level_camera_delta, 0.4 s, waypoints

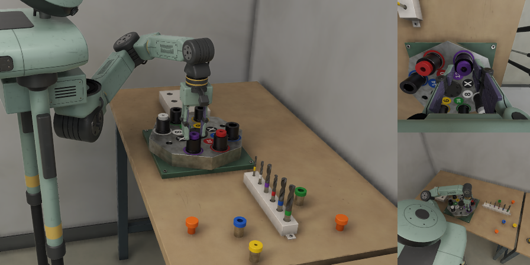R 22 659 1338, 0 100 0, -96 0 -29, 40. Base. Camera 787, 2 44 90, 100 -5 0

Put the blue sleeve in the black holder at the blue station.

R509478475500500500510
